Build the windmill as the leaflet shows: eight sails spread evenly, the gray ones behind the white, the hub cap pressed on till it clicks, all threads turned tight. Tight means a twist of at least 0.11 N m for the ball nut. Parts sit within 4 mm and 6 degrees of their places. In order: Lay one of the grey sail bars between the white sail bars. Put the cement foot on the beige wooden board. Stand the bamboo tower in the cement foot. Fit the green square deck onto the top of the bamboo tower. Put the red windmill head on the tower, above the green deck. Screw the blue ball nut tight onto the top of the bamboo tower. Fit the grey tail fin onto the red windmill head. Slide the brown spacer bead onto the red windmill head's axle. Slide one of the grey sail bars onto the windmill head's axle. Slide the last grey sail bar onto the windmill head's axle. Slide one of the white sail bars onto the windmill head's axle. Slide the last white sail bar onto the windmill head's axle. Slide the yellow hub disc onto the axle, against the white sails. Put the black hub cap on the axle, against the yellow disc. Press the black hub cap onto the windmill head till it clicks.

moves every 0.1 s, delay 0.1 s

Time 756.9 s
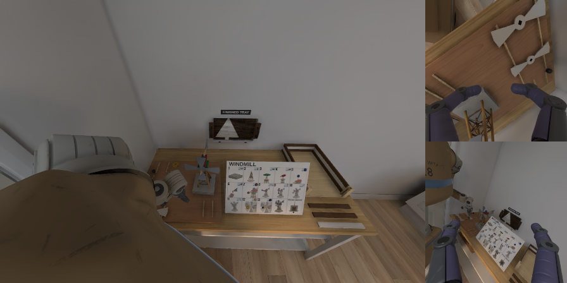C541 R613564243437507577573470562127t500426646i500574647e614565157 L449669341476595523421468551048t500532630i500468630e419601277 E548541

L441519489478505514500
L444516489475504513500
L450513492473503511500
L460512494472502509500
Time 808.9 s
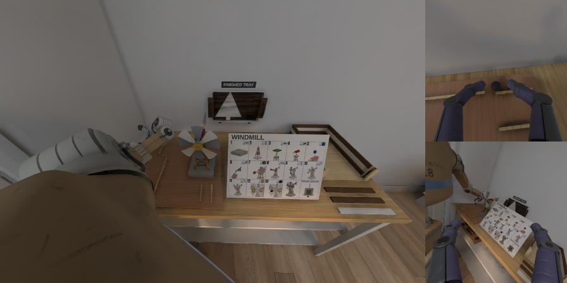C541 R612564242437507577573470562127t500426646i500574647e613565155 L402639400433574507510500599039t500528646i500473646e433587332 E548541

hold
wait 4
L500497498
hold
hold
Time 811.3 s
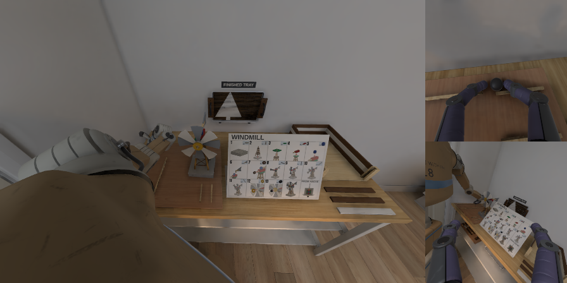C541 R612564242437507577573470562127t500426646i500574647e613565155 L400649399434575507511500599025t500520646i500478646e440589332 E548541

Lt500495500i500504500
Lt500495500i500504500
Lt500499500i500501500
Lt500496498i500508497
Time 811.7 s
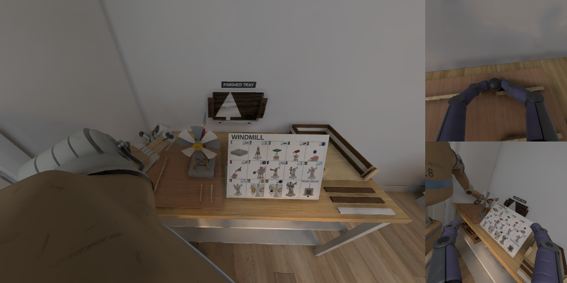C541 R612564242437507577573470562127t500426646i500574647e613565155 L400649399434575507511500599020t500516646i500480647e440589333 E548541

Lt500492497i500514495
Lt500490496i500516494
Lt500490496
Lt500489496i500516495
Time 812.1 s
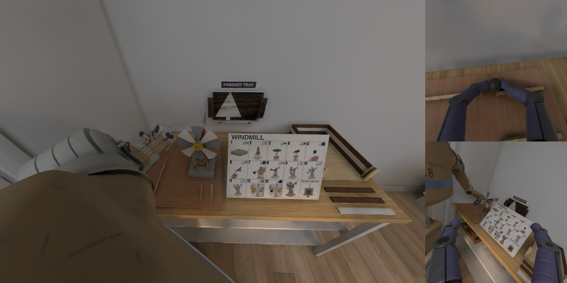C541 R612564242437507577573470562127t500426646i500574647e613565155 L400649399434575507511500599018t500516646i500482646e440589332 E548541

hold
hold
R499497499 L500497499e506497503
R499491499e501492501 L500491500e514489507
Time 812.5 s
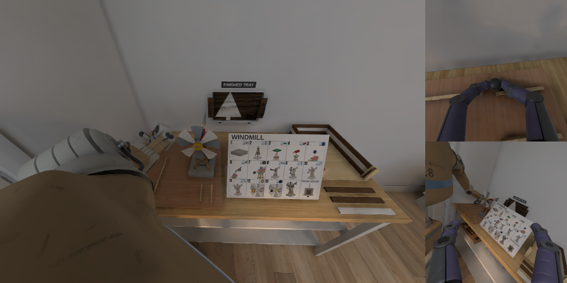C541 R612564242437507577573470562127t500426646i500574647e613565155 L400649399434574507511500599017t500516646i500482646e440589332 E548541

R499482499e501483501 L500482500e520479510
R499475498e501478501 L500475499e520473510
R499472498e501477502 L499471498500500500500e518470510
R499475498e501477502 L499474498e515470509
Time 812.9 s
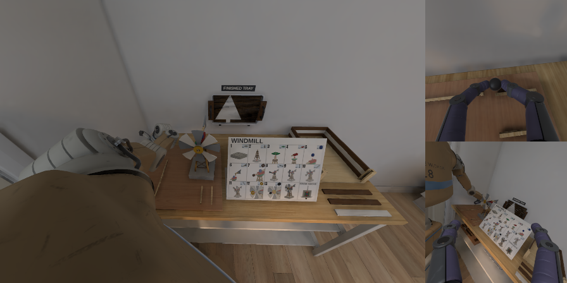C541 R613562242437507577573470562127t500426646i500574647e613565155 L401647400434575508511499599017t500516646i500482646e448586337 E548541

R498477499e501477502 L500477498e513470508
R498477499e501477501 L500477498e512469508
R499478499e501477502 L500476498e511468508
R499480499e501478502 L500478498e510467509
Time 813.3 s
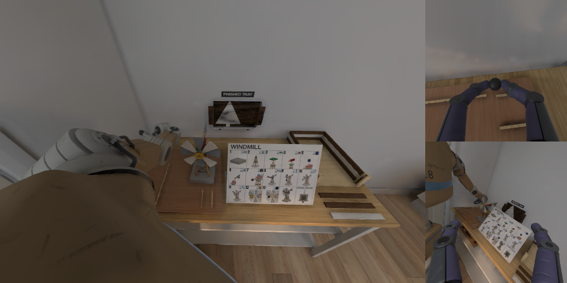C541 R613562243437507577573470562127t500426646i500574647e614565155 L401647400434575507511500599017t500516646i500482646e452583340 E548541

R499483499e500479501 L500483498e508466510
Re500486501 L499490498e506473509
hold
hold
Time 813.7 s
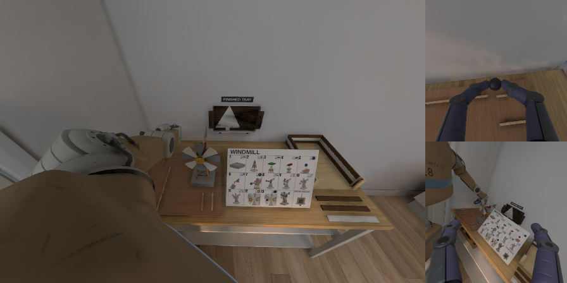C541 R613564243437507577573470562127t500426646i500574647e613565156 L401649400434575507511500599017t500516646i500482646e455579343 E548541

hold
hold
L503502507502503496500
L506505517505506492500
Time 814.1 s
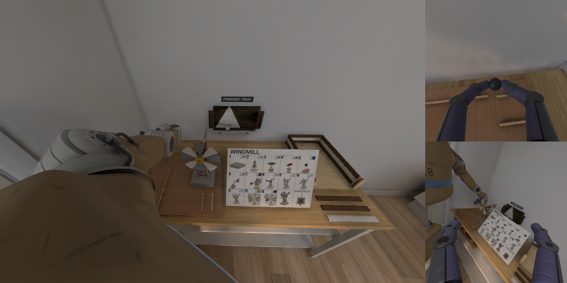C541 R613564243437507577573470562127t500426646i500574647e613565156 L402650401435576509512499599017t500516646i500482646e454579343 E548541

L508501529509512490500
L508493539512517489500
L508477543515521493500
L510463541516524498500
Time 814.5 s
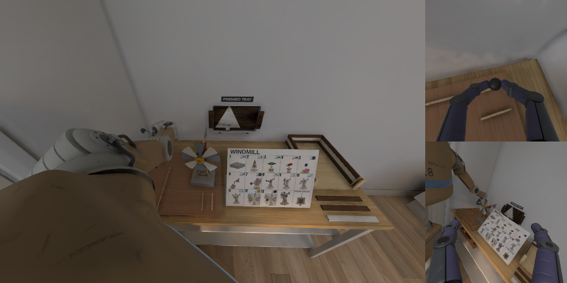C541 R613564243437507577573470562127t500426646i500574647e614565155 L406647417451580533532481593017t500516646i500482646e452585338 E548541

L514451534516526503500e500525477
R499498498 L518446526515526507500e500522477
L525444519513526510500e502520478
L532445514512526512500e503518479
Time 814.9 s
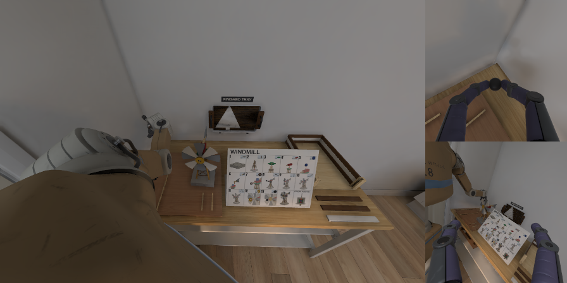C541 R613564243437507577573470562127t500426646i500574647e613565156 L412629429461569561560469574017t500516646i500482646e452592331 E548541

R499499499 L539449507512525514500e504517479
L545451502511525515500
L550456496510525515500
L553461492509525514500
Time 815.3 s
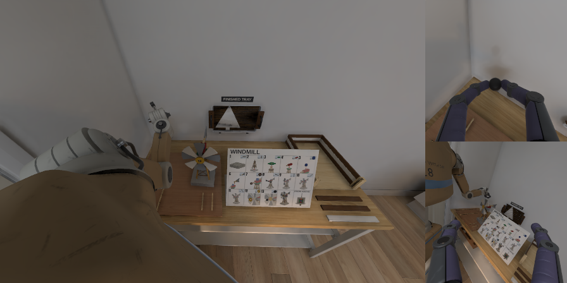C541 R613564243437507577573470562127t500426646i500574647e613565156 L431606432476550583589477539017t500516646i500482646e454600321 E548541

L557466487509525514500
L557470484508523514500e504510480
L558476480507522514500e501509481
L560479477507523513500e502508481
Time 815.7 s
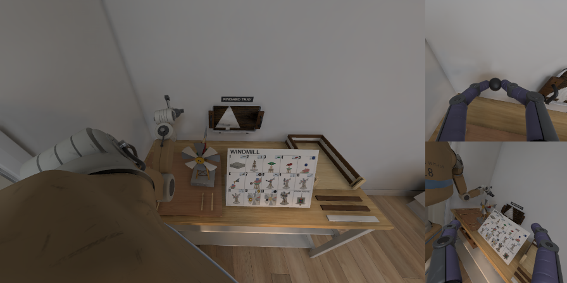C541 R613564243437507577573470562127t500426646i500574647e613565156 L455594426496537593600494506017t500516646i500482646e456605313 E548541

L560484474506523513500
L559487471506522512500
L559490468506522512500
L557492467505522512500
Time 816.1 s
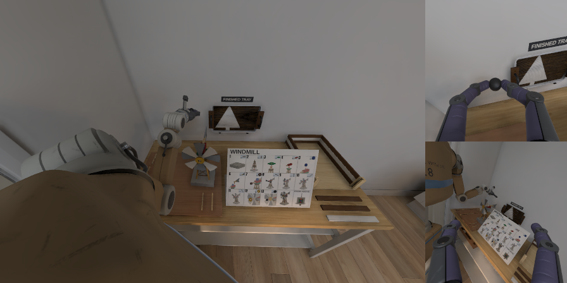C541 R613564243437507577573470562127t500426646i500574647e613565156 L480588415519531593596513476017t500516646i500482646e457608305 E548541

L556496465505522512500e497504488
L554499463505521511500e495504489
L554501460505521511500e495503489
L553503458505522511500e496502491
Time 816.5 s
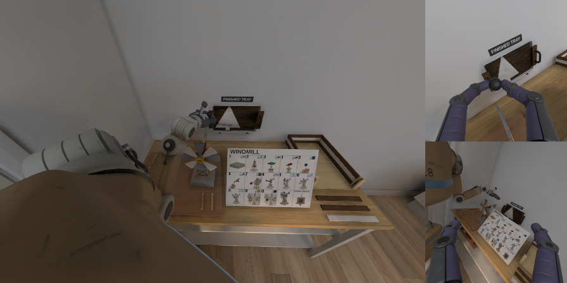C541 R613564243437507577573470562127t500426646i500574647e613565156 L503586400540529587582531452017t500516646i500482646e456609299 E548541

L551505456505522511500e496501492
L548508455505522511500
L546509454505522511500
L544511452505522512500
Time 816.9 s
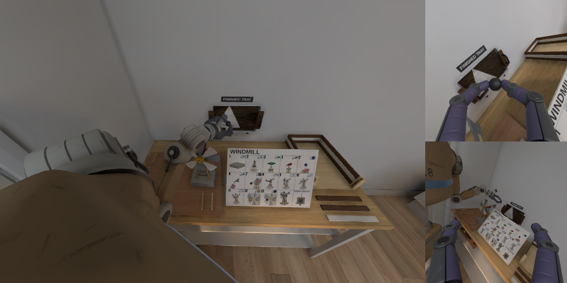C541 R613564243437507577573470562127t500426646i500574647e613565156 L524589381560531574558547433017t500516646i500482646e454610296 E548541

L542513450505522512500
L540515448505522512500
L537518448505522512500
L535520446506523512500
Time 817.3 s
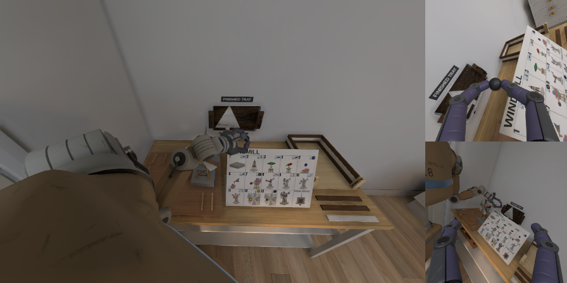C541 R613564243437507577573470562127t500426646i500574647e613565156 L539594362572537559530559425017t500516646i500482646e454610294 E548541

L531522445507524512500
L528524444507524513500
L524527445507524514500
L520529445508524514500
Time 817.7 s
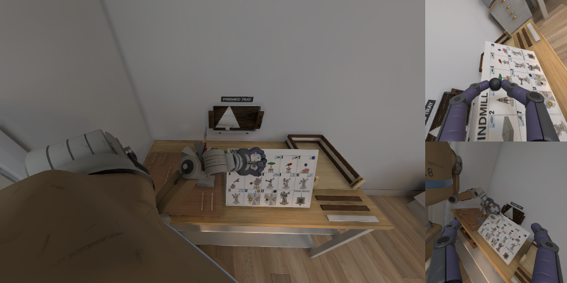C541 R613564243437507577573470562127t500426646i500574647e613565156 L553605336581547535489570430017t500516646i500482646e455610293 E548541

L515530449508523513500
L511529452508521512500
L506523465506516510500
L502516475504512507500
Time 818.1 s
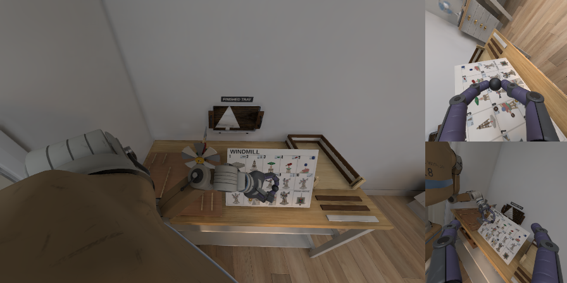C541 R613564243437507577573470562127t500426646i500574647e613565156 L558617317579558517458573446017t500516646i500482646e455610292 E548541

L500509488502507504500
hold
L499500499
hold
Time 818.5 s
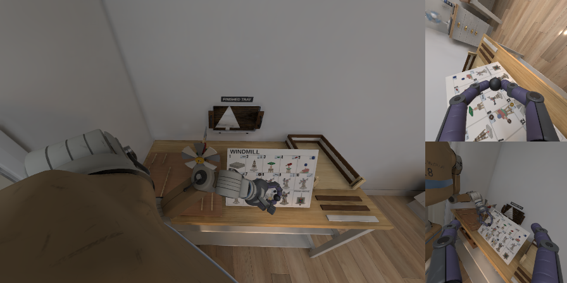C541 R613564243437507577573470562127t500426646i500574647e613565156 L558620314578561514453572450017t500516646i500482646e456610293 E548541

hold
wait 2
L498499501
hold
hold
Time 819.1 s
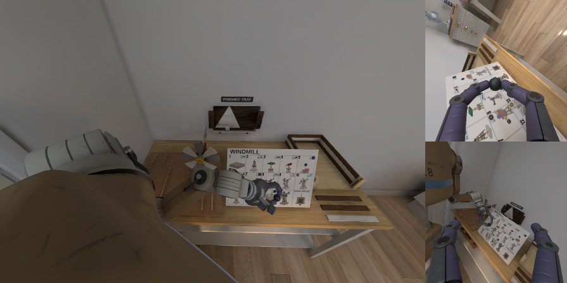C541 R613564243437507577573470562127t500426646i500574647e613565156 L558620314578561514453572450017t500516646i500482646e456610293 E548541

hold
B500500501
B500499507
B500498515
B501498523
B501497531
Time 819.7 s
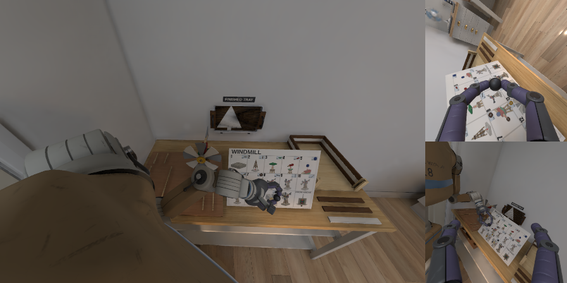C541 R613564243437507577573470562127t500426646i500574647e614565157 L558620314578561514453572450017t500516646i500482646e455610293 E548541

B501496539
B501495546
B501495552
B501494559
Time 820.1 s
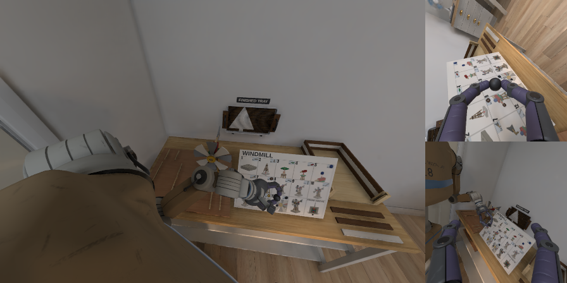C541 R613564243437507577573470562127t500426646i500574647e615565158 L558620314578561514453572450017t500516646i500482646e455610292 E548541

B501493565
B502493571
B502492575
B502492580
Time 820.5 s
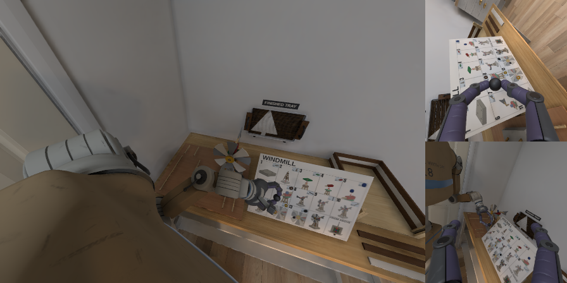C541 R613564243437507577573470562127t500426646i500574647e616565159 L558620314578561514453572450017t500516646i500482646e454610292 E548541

B502492583
B502492584
B502491586
B502491588
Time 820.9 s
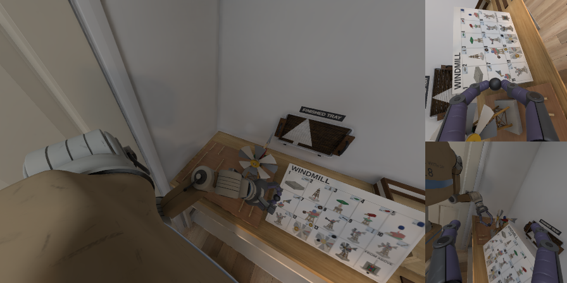C541 R613564243437507577573470562127t500426646i500574647e616565160 L558620314578561514453572450017t500516646i500482646e454610291 E548541

B502491588
B502491588
B502491583
B502492582
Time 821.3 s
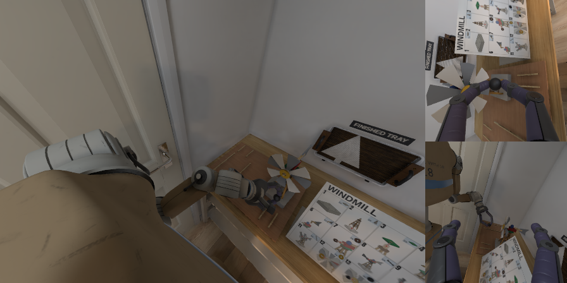C541 R613564243437507577573470562127t500426646i500574647e616565159 L558620314578561514453572450017t500516646i500482646e454610291 E548541

B502492580
B502492577
B502492571
B502493566
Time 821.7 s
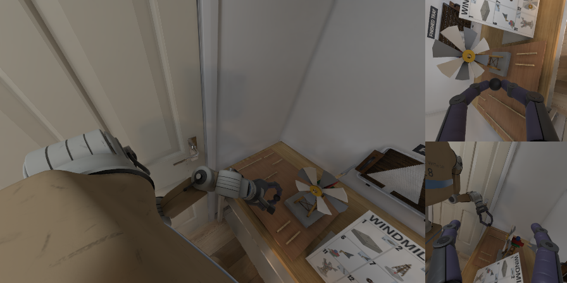C541 R613564243437507577573470562127t500426646i500574647e615565159 L558620314578561514453572450017t500516646i500482646e454610292 E548541

B501494561
B501495554
Lt500490496i500516493 B501495548
B501496541
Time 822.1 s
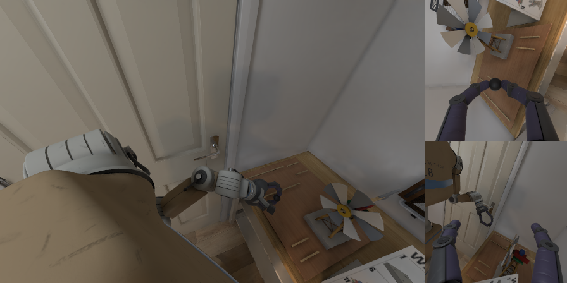C541 R613564243437507577573470562127t500426646i500574647e614565158 L558620314578561514453572450017t500516646i500482646e455610292 E548541

B501497534
B500497525
B500498518
B500499510
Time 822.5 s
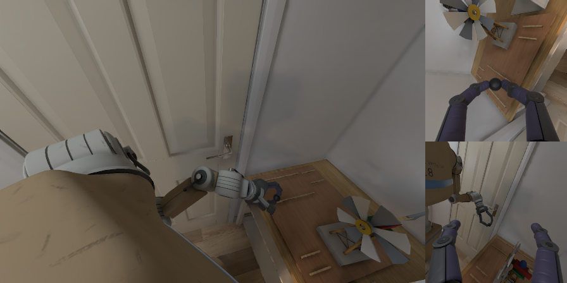C541 R613564243437507577573470562127t500426646i500574647e613565156 L558620314578561514453572449017t500516646i500482646e455610292 E548541

hold
hold
hold
E493501
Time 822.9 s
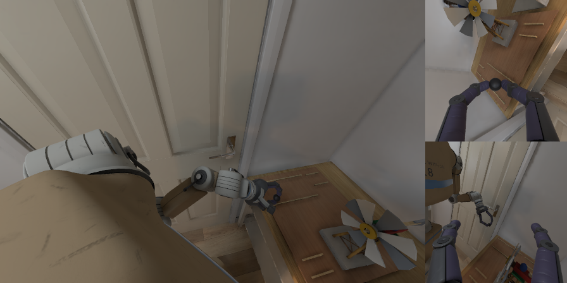C541 R613564243437507577573470562127t500426646i500574647e613565156 L558620314578561514453572450017t500516646i500482646e456610293 E548541

E472502
E440503
E405504
E377506
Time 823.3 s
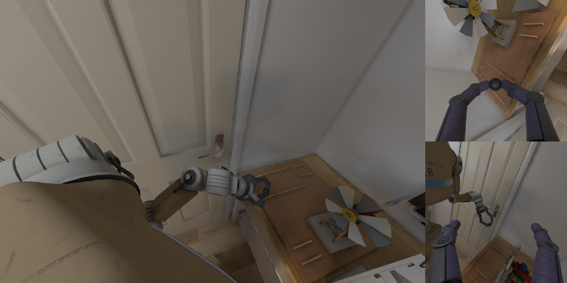C542 R608564264423507564559470575127t500426646i500574647e625565179 L541619323574561529463572441017t500516646i500482646e444610283 E537542

E359507
E353507
E362507
E384506
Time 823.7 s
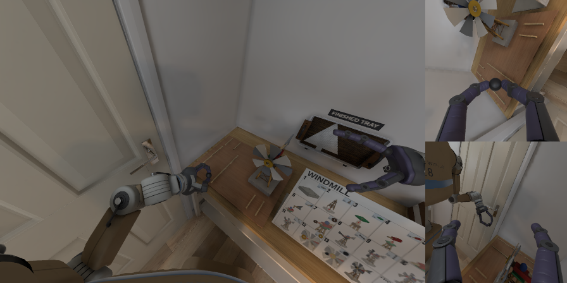C543 R570563319401507510507470595127t500426646i500574647e632564258 L482619330545561565502572431017t500516646i500482646e424609242 E503543

E417504
hold
hold
hold
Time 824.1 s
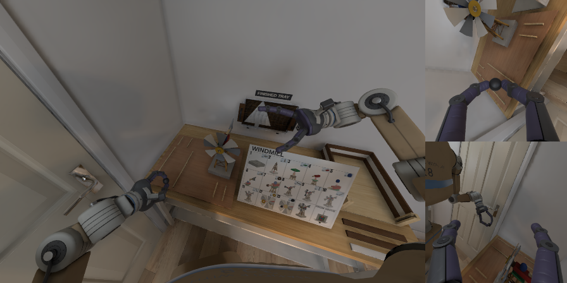C544 R543563334402507482480470593127t500426646i500574647e619564293 L455619320525561575522572434017t500516646i500482646e424609220 E487544

hold
hold
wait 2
R499499499505500500500t500509500i500491500 L505499501500504504500
R498500500511500500500t500512500i500488500e505493497 L512499504500508508500
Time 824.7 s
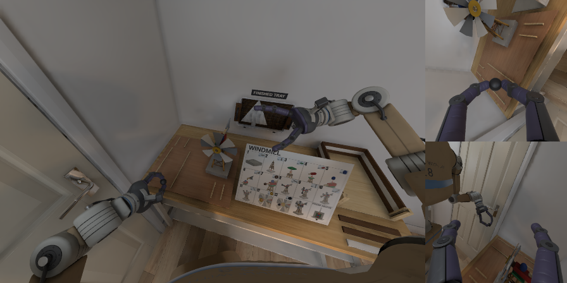C544 R542563335402507481480470593127t500426646i500573647e619564294 L454619320525561575522572434017t500516646i500482646e424609221 E486544

R498501502518500500500t500511500i500489500e510487495 L524499509501513513500
R499502503523501500500t500508499i500490499e513486494 L536500512503517516500
R499502504527500500500t500506500i500489500 L545500514506519518500
R499503505529500500500t500505500i500489500 L549502513509520519500
